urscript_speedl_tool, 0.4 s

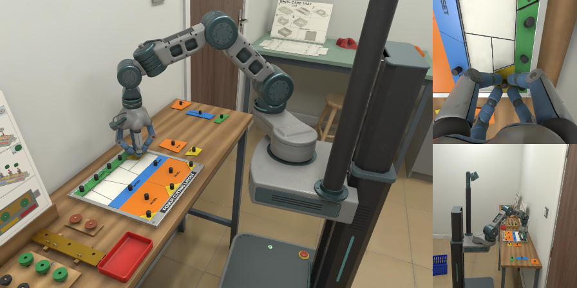R -242 603 929, 0 100 0, -38 0 92, 20, tips 0 -20 157, 19 0 157, 0 19 157, -20 0 157. Base. Camera 634, 2 53 85, 100 -3 0

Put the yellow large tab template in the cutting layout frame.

speedl(in_tool([-0.003, 0.000, -0.027, 0.00, 0.00, 0.00]), a=5)
rq_move(220)
set_thumb([0.000, 0.000, 0.000])
set_index([0.000, 0.000, 0.000])
set_middle([0.000, 0.000, 0.000])
set_ring([0.000, 0.000, 0.000])
set_base([0.000, 0.000, 0.000])
